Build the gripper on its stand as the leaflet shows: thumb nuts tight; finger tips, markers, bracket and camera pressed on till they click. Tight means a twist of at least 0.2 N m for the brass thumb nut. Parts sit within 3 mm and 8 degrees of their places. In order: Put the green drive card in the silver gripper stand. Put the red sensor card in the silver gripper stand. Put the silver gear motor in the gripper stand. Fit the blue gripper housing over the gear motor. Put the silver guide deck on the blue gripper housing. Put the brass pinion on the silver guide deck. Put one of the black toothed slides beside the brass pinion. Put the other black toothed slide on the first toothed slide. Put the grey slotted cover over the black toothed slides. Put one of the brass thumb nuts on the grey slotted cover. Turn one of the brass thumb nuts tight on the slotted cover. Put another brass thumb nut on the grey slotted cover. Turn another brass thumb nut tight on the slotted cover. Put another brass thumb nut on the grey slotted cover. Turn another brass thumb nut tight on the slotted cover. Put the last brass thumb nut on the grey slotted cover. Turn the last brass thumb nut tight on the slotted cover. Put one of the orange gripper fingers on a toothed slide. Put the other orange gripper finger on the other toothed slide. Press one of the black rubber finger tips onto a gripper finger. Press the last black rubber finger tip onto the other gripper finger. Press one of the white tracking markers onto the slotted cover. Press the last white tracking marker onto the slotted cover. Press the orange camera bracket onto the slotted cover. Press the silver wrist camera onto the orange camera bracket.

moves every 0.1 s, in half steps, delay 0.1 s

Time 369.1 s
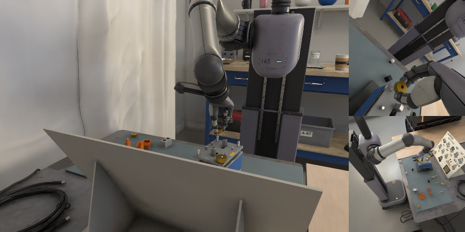C518 R532564416500600500558500582018t512524604i520556605m505554605r492536547e523476453

Ri500494499m500496498
R504500501
R504508503
R503514505
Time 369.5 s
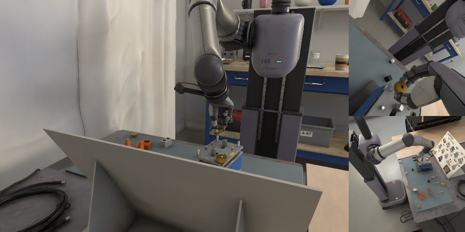C518 R532564416500600500557500582018t512524604i520556605m505555605r492536547e523476453

R503518505
R502518502
R502518500
R502516500
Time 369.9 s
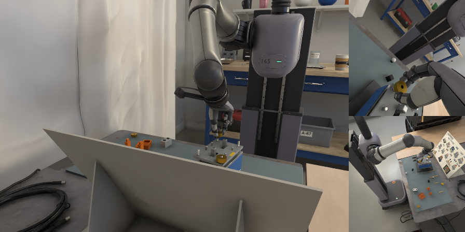C518 R532568416500600500558500582018t512524604i520556605m505555605r492536547e523477452

R502510500
hold
hold
hold
hold
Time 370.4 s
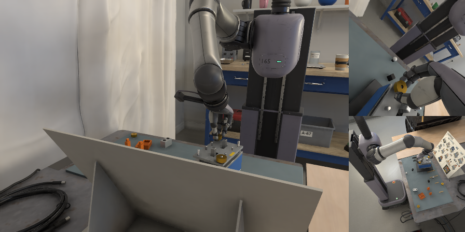C518 R532569416500600500558500582018t512524604i520556605m505554604r492536547e523479451

R502500502500522502500
R499498504500548502500
R499498504498582500500
R499500504498608500500t503511497m500496499e456474544
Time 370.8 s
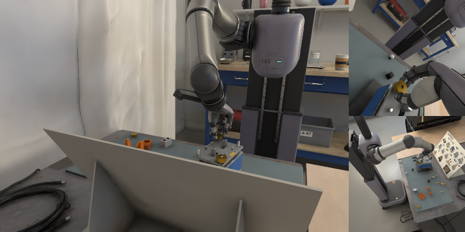C518 R532569416499600500571501571018t511524604i520555605m505554604r492536547e521478453

R501500504500624500500t504513497i498493498m500495499
R501498504500630500500t505515496m500494499
R501498504500632498500t505516495i498492497m500493498
R501498504498632498500t505517495
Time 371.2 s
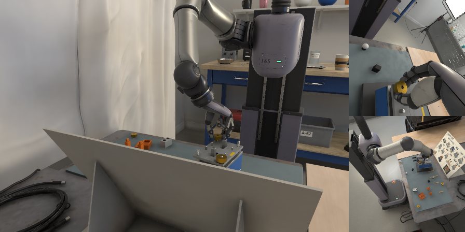C518 R532569416499600500600501505018t511524604i519555605m505554605r492536547e514473461

R503500505498632498500
R504498503500632500500i499492498
R504498503500632500500
R505500503500632500500
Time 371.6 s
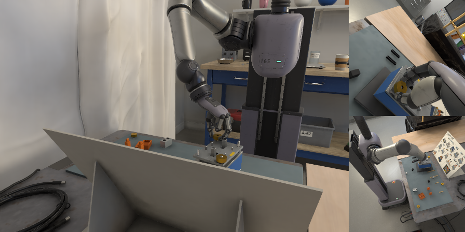C518 R531569416499600499573500432018t511524604i519555605m505553605r492536547e507468474

R505500505500632500500e445548560
R505500505500632498500
R505500503500632498500
R505500503500632500500
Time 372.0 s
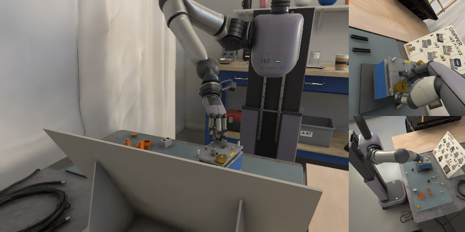C518 R531569416500600500502500400017t511524604i519555605m505553605r492536547e499473484

R506498501500632500500
R506500501498632502500
R506500499498630502500
R506500499500630502500e548536416
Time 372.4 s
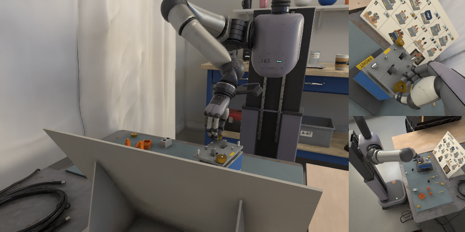C518 R532569417500600500430500429017t511524604i519555605m505553605r492536547e501480474

R507500497500632502500
R507500497500632500500t506517495
R505498497500632500500
R505500497500632500500
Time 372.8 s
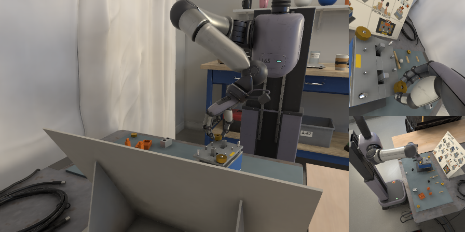C518 R532569417500600500400500500017t512524604i519555605m505553605r492536547e508486461

R503500496500632502500
R503500496500632502500
R501500496500632500500e515520485
R500500498500632500500
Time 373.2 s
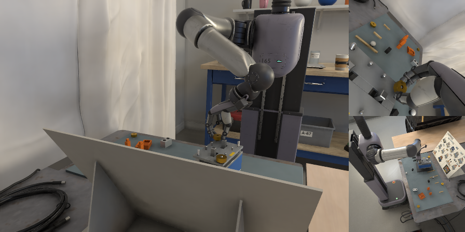C518 R532569417500600500430500572017t513524604i519555605m505553605r492536547e513492455

R498500498498632500500
R498500498500632500500
R498500500500632500500t503517495m500495498
R498500500500632500500
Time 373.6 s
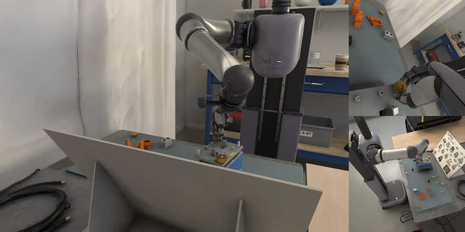C518 R532570416500600500502500600017t513524604i519555605m505553605r492536547e513496455

R498500502500632500500e448516555
R498500502500632500500
R497500504500632500500
R499500504498632500500
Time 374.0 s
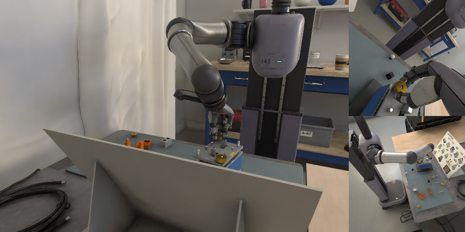C518 R532570416499600500573501569018t512524604i519555605m505553605r492536547e505498463

R499500504498632500500
R501500506498630498500e449492600
R501500506500612498500
R503500505500586498500t503513496i499494498m500496498
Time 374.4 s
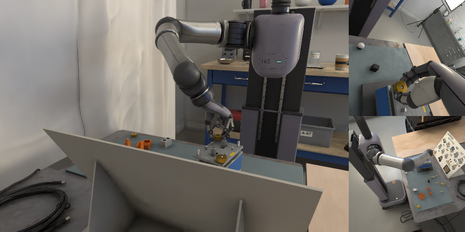C518 R532570416499600500600501497018t512524604i519555605m505554605r492536547e495497478

R503500505500552498500t501504499i500498499m500498499
Rt501499500i500501500m500501500
Rt501498500i500502500m500502500
Rt502497500i500503500m500503500
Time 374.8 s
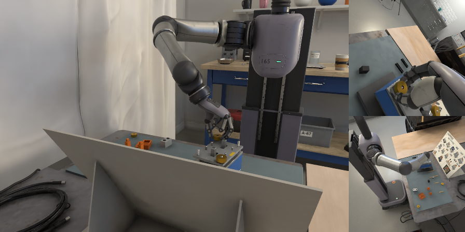C518 R532570416500600500594500467020t510523604i520556605m505555605r492536547e492495486

Rt502497500i500504500m500503500
Ri500502500
Rt500498500i500500501
Ri500499500m500501500r500499504
Rt500499500
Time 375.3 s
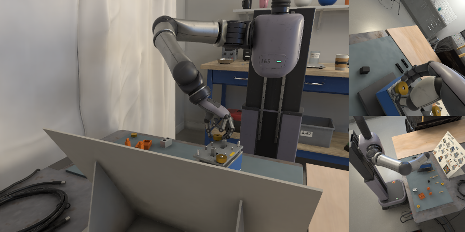C518 R532570417500600500594500467027t512520604i519559605m505559605r492536547e492495487

Ri500501500r500499504
Rr500499504
Rr500499504
Rr500499504
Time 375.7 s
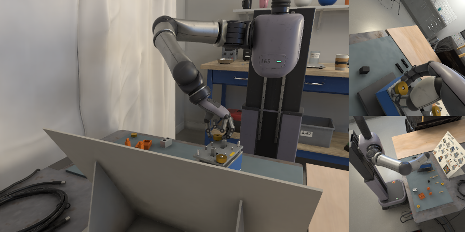C518 R532570417500600500594500467028t512519604i520559605m505559605r492535551e492495487

R502496500500496500500
R502488500500478500500
R502480500500454500500
R502474498500420500500
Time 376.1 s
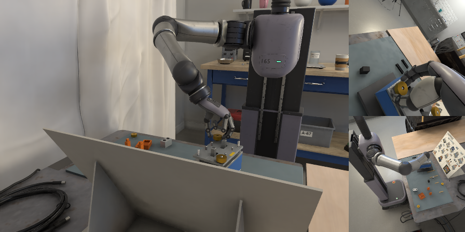C518 R532569417500600500596500471028t512519604i519560605m505559605r492534555e492496486

R502474498500392500500
R504480499500376500500
R504488499500370500500
R504494499502370500500
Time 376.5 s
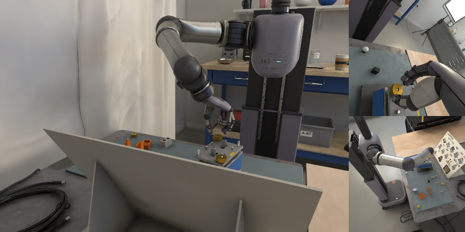C518 R532565416500600499596500528028t512519604i519560605m505559605r492534555e497496475

R502498500502370502500
R502498500502368502500
R502498500502368502500
R504498499502368502500
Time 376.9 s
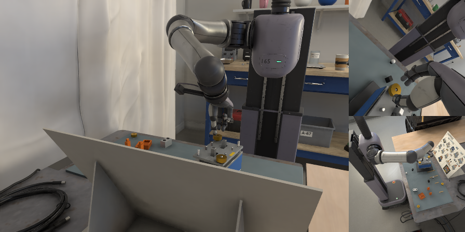C518 R532565416500600499548501588028t512519604i519560605m505559605r492534555e506496461

R504498499500370502500e537466471
R504498501500370502500
R502498502502370502500
R504498503502368500500
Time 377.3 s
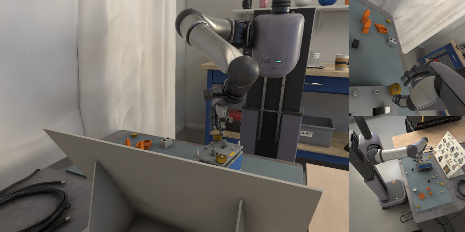C518 R532565416500600499470501595028t512519604i519560605m505559605r492534555e513492455

R502498502502368500500
R504498501502370500500
R502498502500370500500
R504498503500370500500
